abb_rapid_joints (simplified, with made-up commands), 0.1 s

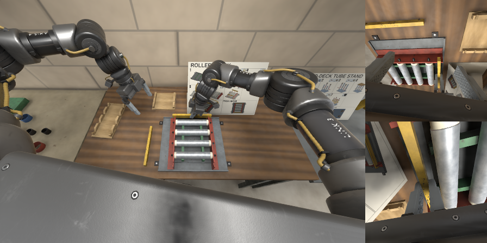R joints 81 0 -100 67 -65 3 57, 547 38 69, -4 26 -97, -98 -17 0, 12. L joints 98 51 -100 111 -68 15 54, 481 265 202, -5 -34 -94, 99 -14 0, 110. Torso joints 821. Base. Head 10 57. Camera 120 13 663, 53 10 -84, 18 -98 0
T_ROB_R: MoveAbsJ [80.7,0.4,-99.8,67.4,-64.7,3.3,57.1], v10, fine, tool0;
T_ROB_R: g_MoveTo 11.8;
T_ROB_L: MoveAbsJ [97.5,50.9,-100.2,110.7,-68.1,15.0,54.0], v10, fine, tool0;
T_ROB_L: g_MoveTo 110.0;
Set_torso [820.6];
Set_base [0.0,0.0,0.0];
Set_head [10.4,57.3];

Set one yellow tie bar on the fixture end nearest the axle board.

T_ROB_R: MoveAbsJ [80.6,0.4,-99.9,67.1,-64.6,3.4,56.9], v20, fine, tool0;
T_ROB_R: g_MoveTo 0.0;
T_ROB_L: MoveAbsJ [97.5,50.9,-100.2,110.8,-68.1,15.0,54.0], v10, fine, tool0;
